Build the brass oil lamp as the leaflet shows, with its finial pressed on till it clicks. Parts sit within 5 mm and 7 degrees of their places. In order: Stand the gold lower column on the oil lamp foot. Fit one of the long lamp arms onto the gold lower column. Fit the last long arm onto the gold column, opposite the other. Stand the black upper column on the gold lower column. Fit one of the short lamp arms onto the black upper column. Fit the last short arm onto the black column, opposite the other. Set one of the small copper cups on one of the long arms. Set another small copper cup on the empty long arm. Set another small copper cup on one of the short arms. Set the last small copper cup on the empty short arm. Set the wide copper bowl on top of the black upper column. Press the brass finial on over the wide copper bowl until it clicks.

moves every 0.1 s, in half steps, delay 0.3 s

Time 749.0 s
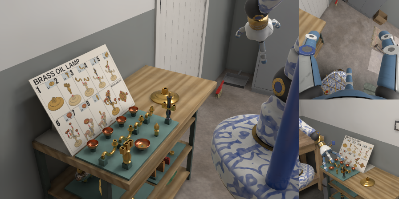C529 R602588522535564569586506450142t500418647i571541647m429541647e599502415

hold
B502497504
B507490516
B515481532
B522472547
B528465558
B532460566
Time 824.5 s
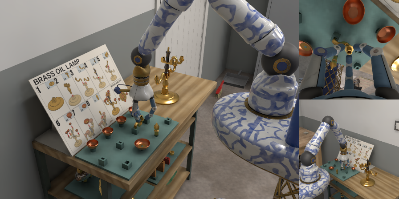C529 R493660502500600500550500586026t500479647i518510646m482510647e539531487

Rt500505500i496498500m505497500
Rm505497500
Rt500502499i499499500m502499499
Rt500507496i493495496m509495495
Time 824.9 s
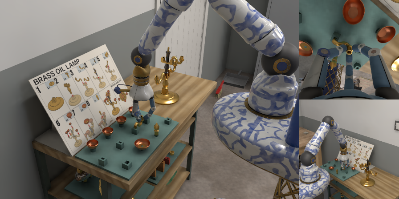C529 R493660502500600499550500587014t500486647i513508646m487508647e539531487

Rt500513493i486491491m515491490
Rt500516491i481489487m519488487
hold
hold
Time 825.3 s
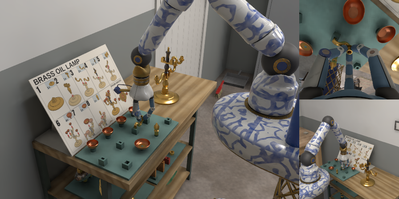C529 R493660502500600500550500587010t500488646i512507646m489507647e539531487

Rt500515492
R500500500499500502500
R500498500496500502500
R499494502
R499488502
R502482501499500502500
R502478501
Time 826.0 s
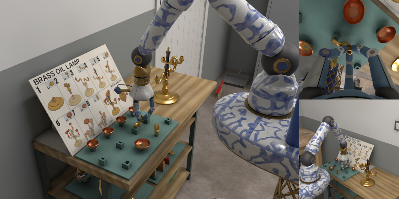C529 R493660502500600498550502587010t500488646i512507646m489507647e539531489

R500478500
R500480497
R500482500
R500488500
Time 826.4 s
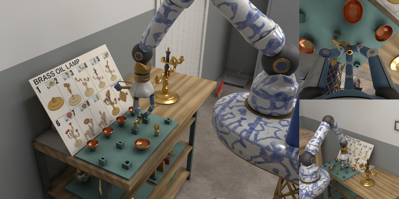C529 R493657502499600498550503587010t500488646i512507646m489507647e542529488

hold
R500498500
hold
hold
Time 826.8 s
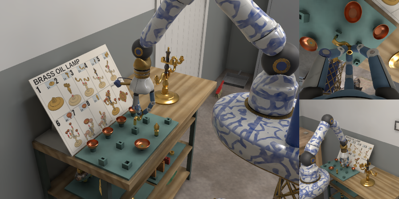C529 R493654502499600498550503587010t500488646i512507646m489507647e543527488

R500492500500498503500
R502482501502494507500
R504466508507488515500
R507456518510482520500
R510452527513476522500
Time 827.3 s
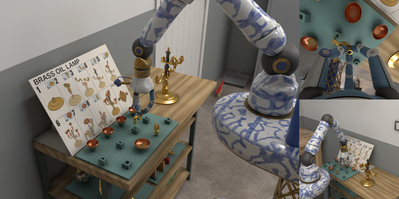C529 R493652502497600498548503588010t500488646i512507646m489507647e544525488

R511452536516474522500
R511454543519472519500
R510458547520472517500t500514493i480490487m519489487
R510464550521472515500
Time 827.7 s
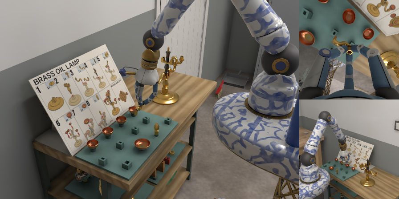C529 R495641509478597507530500595010t500488646i512507646m489507647e555517488

R512466551522472511500
R512466554524470505500
R513466557523470502500
R513466557521468495500
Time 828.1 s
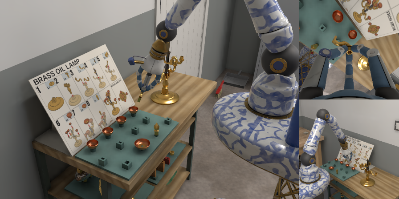C529 R496634519467593515512489599010t500488646i512507646m489507647e564512489

R513464557520468493500
R512466558519468491500
R512466558520468490500
R511464560520468490500
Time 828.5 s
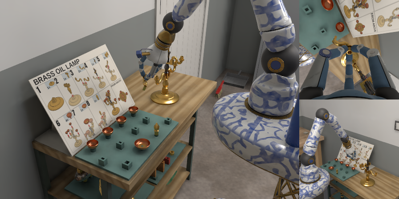C529 R499625533464591522485471595010t500488646i512507646m489507647e571510492

R512464558518468489500
R512464558515468486500
R511464560512470484500
R511464560509470482500
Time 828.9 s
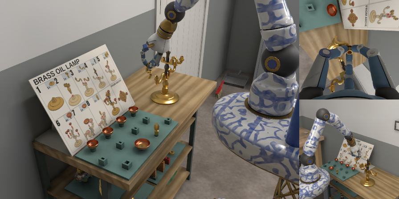C529 R501619544465590525464462585010t500488646i512507646m488507647e576509496

R511464560503468480500
R511466560498468479500e506520552
R511470563494470478500
R511476566491470478500t500513494m520489487
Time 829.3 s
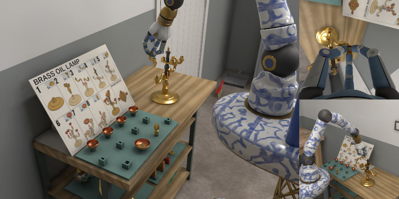C529 R503611557472593523440464571010t500488646i512507646m488507647e579511502

R511484563490472480500
R508504550489476484500
R505520534489482487500
R501524518492488491500
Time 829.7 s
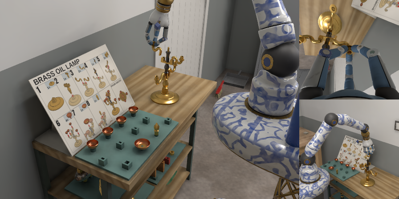C529 R506606571484598511419481556010t500488647i512507646m488507647e578518515

R500518507495492496500
R500508500498496499500
hold
hold
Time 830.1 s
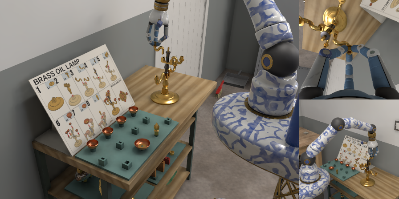C529 R507610575489599504414488549010t500488647i512507646m488507647e575525523

R500500500
hold
R500504500501498498500m521490486
R500508500501496498500
R500508500501496498500
R500508500
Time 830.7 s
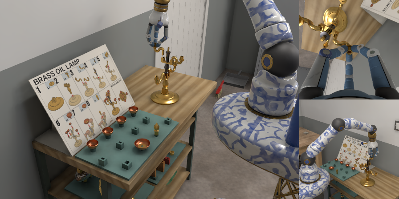C529 R507611575489599504413488548010t500488647i512507646m489507647e574525523

R500510500500498500500
R500510500
R500510500
R500510500
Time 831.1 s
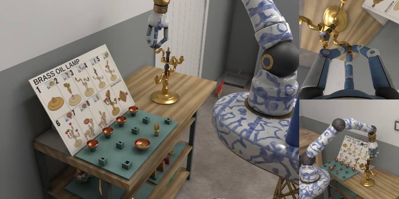C529 R507613575490599504412489546010t500488647i512508646m489507647e574526523

R500510500
R500510500
R500510500
R500508500
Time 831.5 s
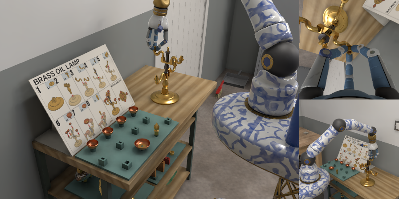C529 R507615575490599504412489546010t500488647i512508646m489507647e573526524

R500506500
R500506500
hold
hold
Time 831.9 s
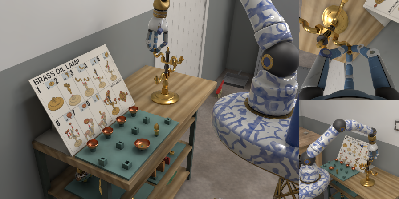C529 R506617575490599504412489546010t500488646i512508646m489507647e573527525

R500500500
hold
hold
hold
hold
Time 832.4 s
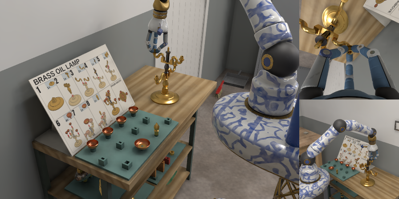C529 R506618575490599504412489546010t500489646i512508646m489508647e573527525

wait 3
Rt500510495i482489488m519490488
Rt500505498i491495495m509495495
Rt500499500i500501500m499500500
Ri501501500m499501500
Rt500498500i502501500m498501500
R503498500t500498500i502500500
R503488500t500496500i503501500m497502500
R501476498t500490500i508504500m493504500
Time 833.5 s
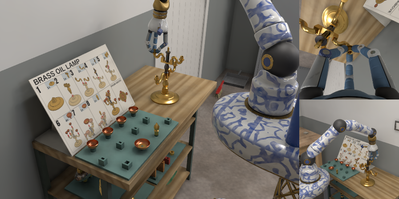C529 R506618575490599504412489546014t500487647i513509647m487509647e573527525

R501466496506500502500t500485500i512506500m488506500
R499460492511500506500t500483500i515508500m485507500
R492468477514498511500t500488500i510505500
R486484462518496513500
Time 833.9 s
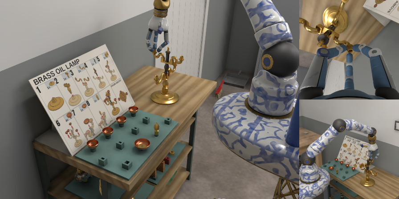C529 R507615575489599505412488546025t500480647i518512647m483511647e574525523

R478508446521496515500
R473530433522494521500
R469546425521492523500m500500499
R469554420517492520500
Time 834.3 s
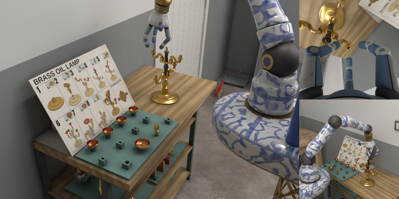C529 R504610569481597517413476543053t500466647i530517647m470517647e577516513

R464556417509490514500
R463556418500490507500
R464558421495490504500
R464558424493490500500
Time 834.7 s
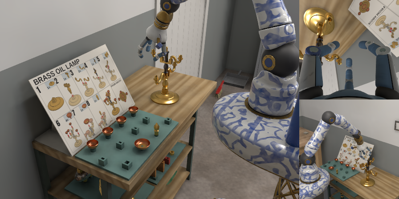C529 R498620553466590528416458533053t500465647i530518647m470517646e573513503

R465560427490490490500
R467564433486490482500
R474568448483492475500
R480566463484494471500
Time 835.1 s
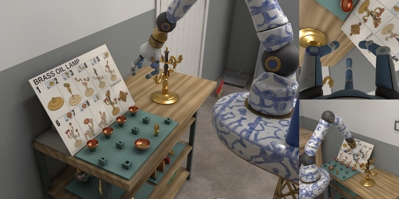C529 R490632536463590522414458529053t500465647i530518647m470517646e562517501

R487562478483494470500
R491558486484494471500
R495550494486496475500
R495538496490498480500
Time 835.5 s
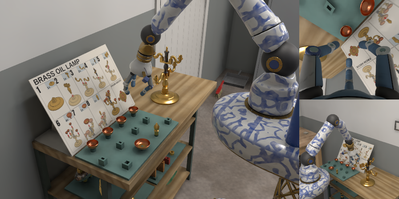C529 R485649524484598508405482527053t500465647i530518647m470517646e551529508

R497526500495498486500
R500516500496498492500
R502506501498500496500
hold
